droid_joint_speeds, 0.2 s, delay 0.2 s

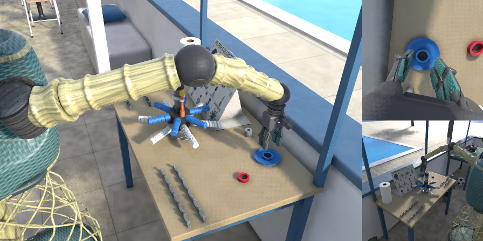R joints 114 36 24 67 -45 -57 -69, 889 -505 887, -1 0 -100, -96 26 1, 52. Torso joints 673. Base. Camera -61 -1192 1775, 48 67 -57, 80 -60 -2

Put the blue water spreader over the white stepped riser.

[0.00, 0.00, 0.00, 0.00, 0.00, 0.00, 0.00, 0.54, 0.000, 0.000, 0.000, 0.00]
